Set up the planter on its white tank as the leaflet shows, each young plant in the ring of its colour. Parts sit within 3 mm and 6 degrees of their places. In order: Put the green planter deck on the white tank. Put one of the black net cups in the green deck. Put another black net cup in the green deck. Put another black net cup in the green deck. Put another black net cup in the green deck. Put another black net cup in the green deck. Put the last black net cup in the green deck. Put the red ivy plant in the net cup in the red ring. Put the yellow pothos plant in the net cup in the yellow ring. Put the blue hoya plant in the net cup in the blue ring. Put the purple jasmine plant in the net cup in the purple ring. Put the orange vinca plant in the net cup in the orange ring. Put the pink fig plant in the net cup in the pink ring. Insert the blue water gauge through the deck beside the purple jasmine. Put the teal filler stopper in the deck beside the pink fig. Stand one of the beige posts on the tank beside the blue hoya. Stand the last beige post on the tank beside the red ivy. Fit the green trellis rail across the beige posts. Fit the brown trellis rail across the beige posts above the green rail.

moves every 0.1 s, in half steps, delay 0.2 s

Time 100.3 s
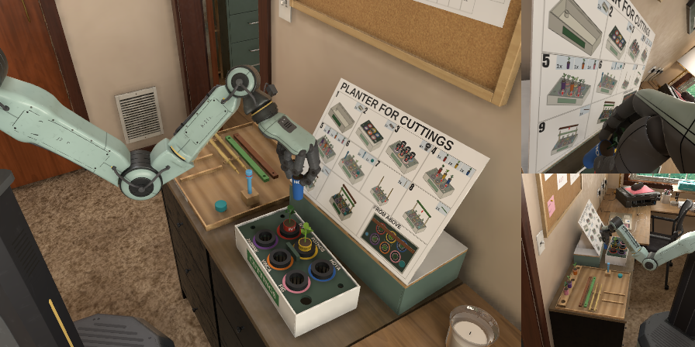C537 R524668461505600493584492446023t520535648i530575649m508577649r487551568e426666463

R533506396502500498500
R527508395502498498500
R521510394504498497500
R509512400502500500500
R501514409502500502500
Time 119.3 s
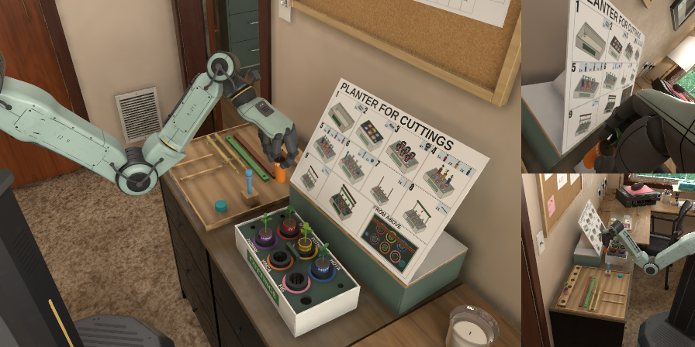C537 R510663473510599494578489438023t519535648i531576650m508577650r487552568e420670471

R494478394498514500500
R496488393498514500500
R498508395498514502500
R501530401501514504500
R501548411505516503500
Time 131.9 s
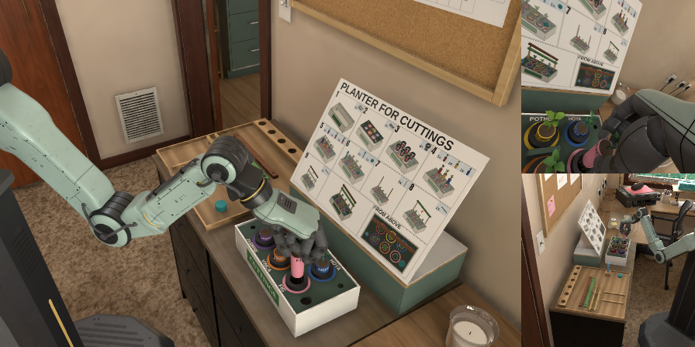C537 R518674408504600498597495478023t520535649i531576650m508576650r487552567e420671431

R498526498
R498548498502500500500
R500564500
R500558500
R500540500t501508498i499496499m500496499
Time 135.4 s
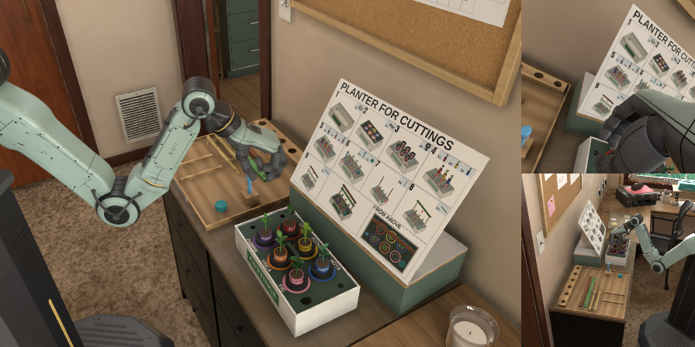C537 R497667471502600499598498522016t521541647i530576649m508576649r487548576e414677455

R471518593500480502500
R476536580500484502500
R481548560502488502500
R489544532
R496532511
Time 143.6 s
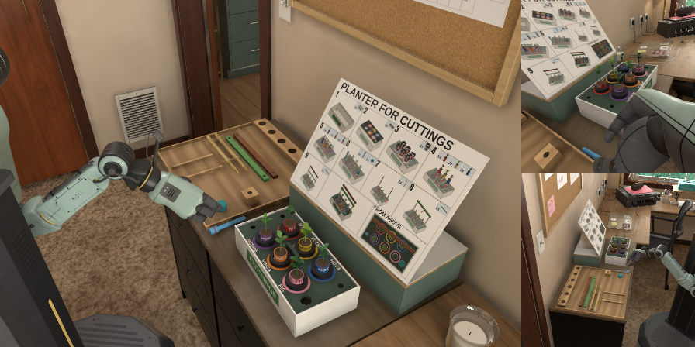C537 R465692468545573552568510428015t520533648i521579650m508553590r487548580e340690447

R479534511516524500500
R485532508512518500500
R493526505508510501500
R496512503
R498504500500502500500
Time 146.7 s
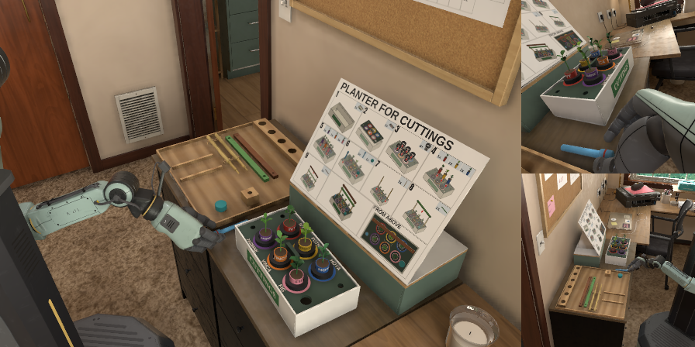C537 R468709460555568549557512419015t520533648i520580650m508553590r487548580e333688447

R504504499496496499500
R502502500496498499500
R500502500496500499500
R500502500496500499500
R500504498496500499500
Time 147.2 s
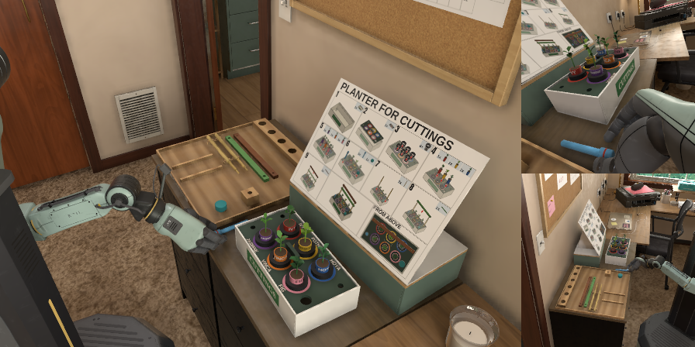C537 R469710460553570548561509421015t520533648i520580650m508553590r487548580e333689447

R500502498493500497500
hold
R500498500496500499500
R502500500t500504500i501496500
R500502500t500507500i501493500
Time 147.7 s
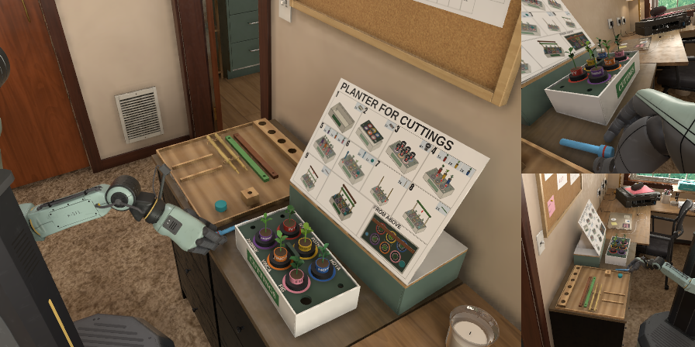C537 R469711459554571545561504421015t520533648i520580650m508553590r487548580e333688447

Rt500503500i500496500
Rt500503499i500497499m500500499r500500499
Rt500499500i500500501r500500501
Rt499502501i500497501
hold
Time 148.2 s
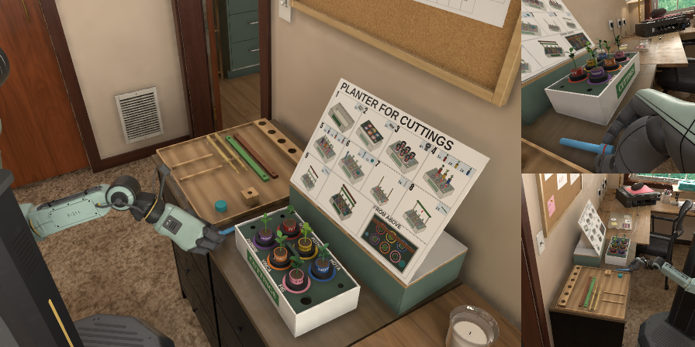C537 R469711459554571545561503421007t520538648i521574649m508553589r487548579e333688447

Rt500504500i501496499m500500501
Ri501495499m500499500r500500499
Rt501508497i501491497m500500497r500500497
Rt502512496i502487496r500500496
Rm500500496r500500496
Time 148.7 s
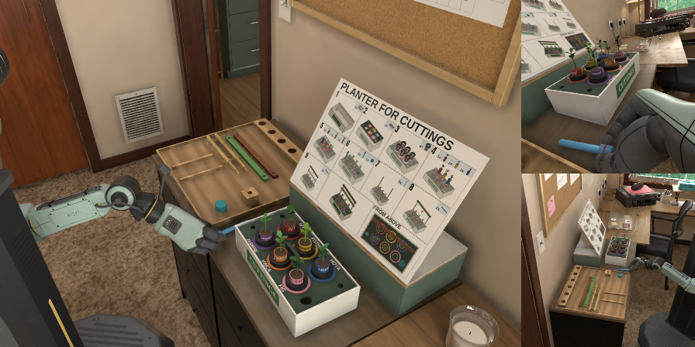C537 R469711459554571545561503421005t519538649i521572651m508552589r487548580e333688447

Rt502513496i502487496m500500496r500500496
R502496500m500500496r500500497
R500476500m500500496r500500497
R500456500m500500496r500501497
R500450500
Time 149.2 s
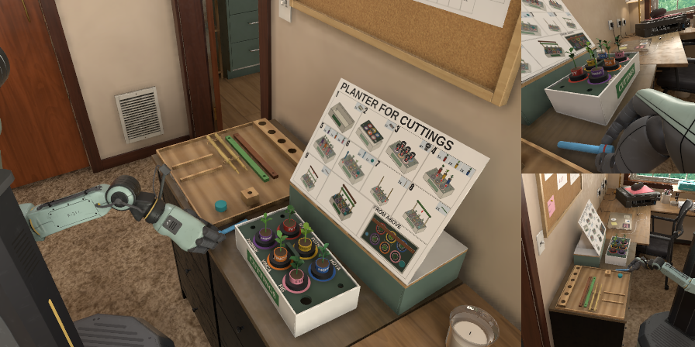C537 R469710459554571545561503421004t519539648i521571650m508553583r487548574e333688447

R500454500m500500497r500501497
R500472500m500500497r500501497
hold
Rm500501498r500501498
hold
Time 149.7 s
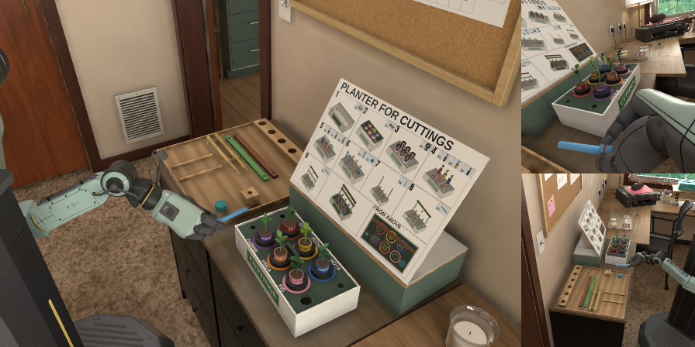C537 R469699459554571544561503421004t519539648i521571650m508553577r487550569e336689447

hold
R504494501494498503500
R506486501489494506500
R512476502481490511500
R516468502476488514500
R519464503472486516500
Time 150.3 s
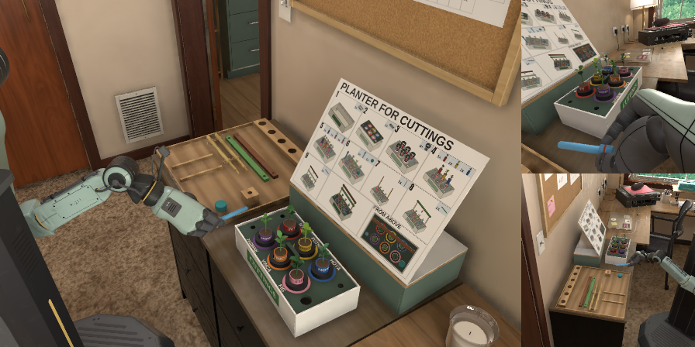C537 R470697459550577540564499423004t519539648i521571650m508554576r487551567e342690447

R519464503470484519500
R519464503468484519500
R520466501468484517500
R522468501470484519500
R522468501470486519500
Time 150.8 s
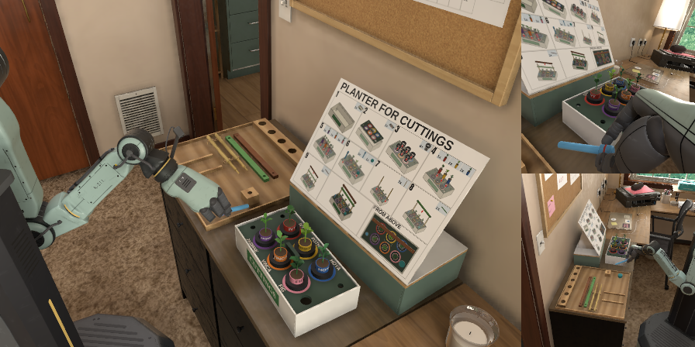C537 R475688459532592522575489435004t519539648i521571650m508554576r487551567e364692450

R522468501470486517500
R522470501470484517500
R522470501468484519500
R523470503468486519500
R523470503470486517500
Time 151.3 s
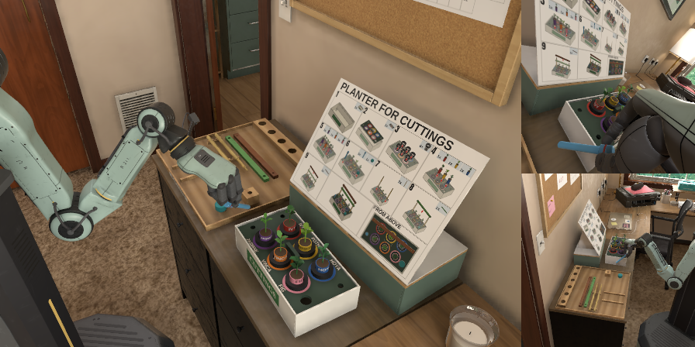C537 R480680458514599497586486450004t519539648i521571650m508554576r487551567e385689456

R520470501470484517500
R520470501470484517500
R520472501470486517500
R522476499468486517500
R522482497468486517500
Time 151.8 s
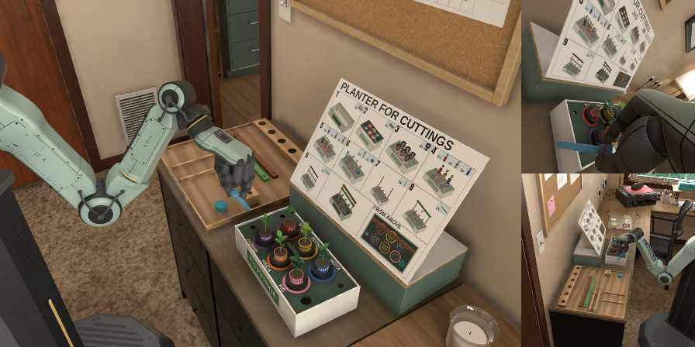C537 R485672457501595469594488467004t519539648i521571650m508554576r487551567e400683463

R523486494470486517500
R523490493470486515500
R521498493470486515500
R519506495472486512500
R516508496479490509500
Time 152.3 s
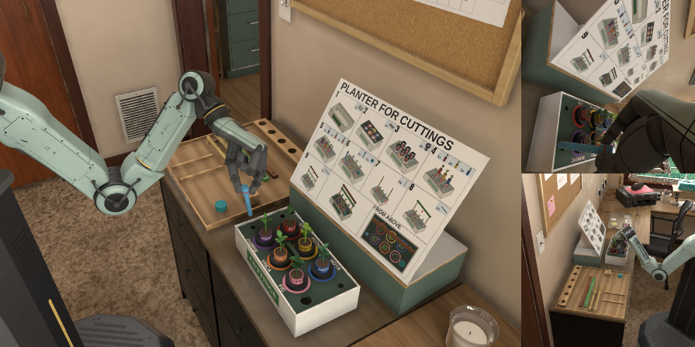C537 R491668454493581442598496482004t519539648i521571650m508554576r487551567e407679467

R509506495487494506500
hold
R500502500
hold
hold
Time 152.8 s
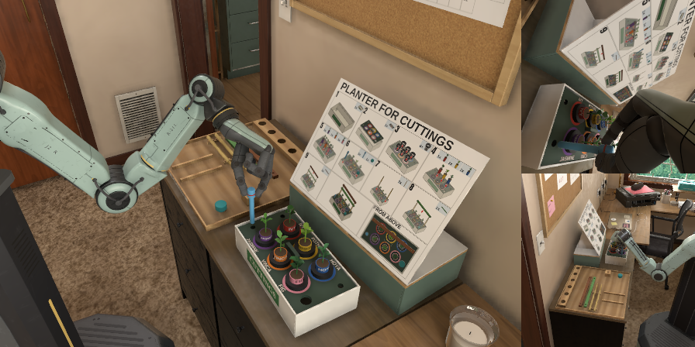C537 R494669453492574433599499488004t519539648i521571650m508554576r487551567e407679468

R498510500498500498500
R498520500496498499500
R498524500496498499500
R500520500
R500512500t503513497r500501500
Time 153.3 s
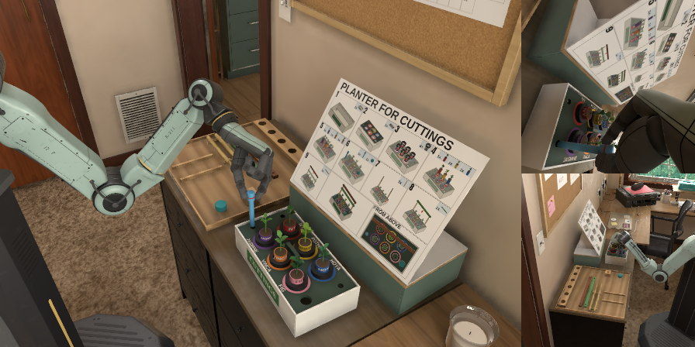C537 R493672453494572431599498489004t519539648i521571650m508554576r487551567e404681467

hold
hold
hold
R500518500
R500540500
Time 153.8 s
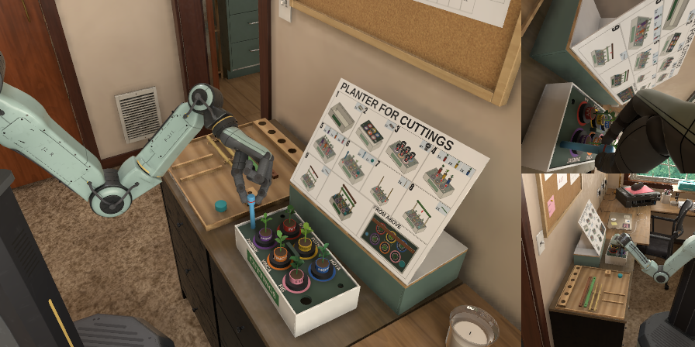C537 R493674453494572431599498489004t520539649i521571650m508554576r487552567e403681467

R500554500t503512496i502488496
R500556502
R498548502
R498532500t502509498i501491498
R498520498t500499501i500501501
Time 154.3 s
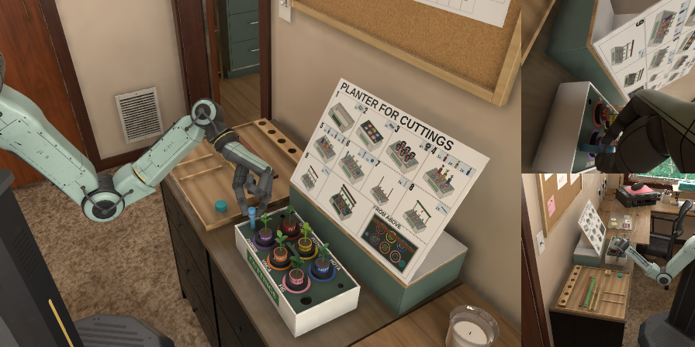C537 R494686454494572431599498488000t521544647i522567649m508554576r487552567e397684465

R500506498t498491502i499509502m500500501r500500501
R500502498
Rt499494501i499506501
Rt499496500i499505500m500500502r500499502
Rt500495500i499506500
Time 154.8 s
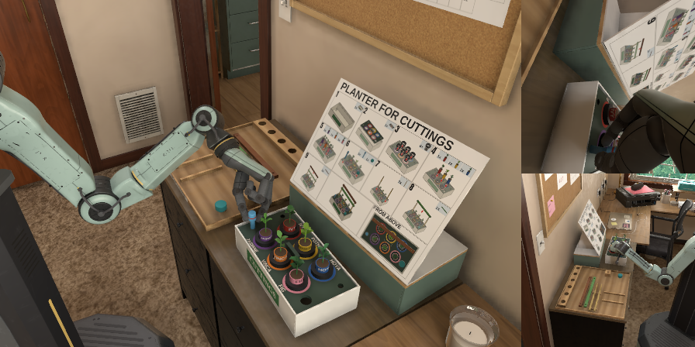C537 R493689453494572431599498488006t520539648i522572650m508554577r487552568e396685464

Rt499495500i499506500m500501504r500498505
Rm500499507r500499506
R500496500m500499505r500499506
R500484500m500501504r500499505
R500468500m500500503r500499504
